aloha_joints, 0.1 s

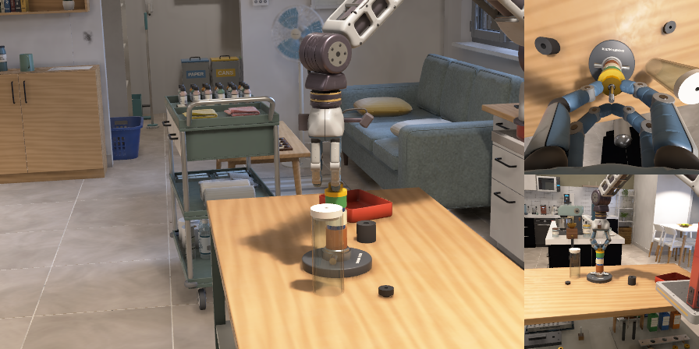R joints -27 50 77 0 53 -49, 809 304 175, 0 0 -100, 24 97 0, 21, tips 18 -18 146, 18 19 146, -18 5 141, -18 -5 141. Torso joints 536. Camera 1114 1885 572, -11 -97 -23, -99 12 -3
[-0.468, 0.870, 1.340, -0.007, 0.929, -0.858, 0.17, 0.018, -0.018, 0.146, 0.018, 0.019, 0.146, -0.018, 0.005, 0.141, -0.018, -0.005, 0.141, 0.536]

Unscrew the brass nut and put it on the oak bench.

[-0.482, 0.876, 1.325, -0.005, 0.936, -1.386, 0.04, 0.018, 0.008, 0.133, 0.018, -0.019, 0.125, -0.018, -0.017, 0.128, -0.018, 0.017, 0.128, 0.536]
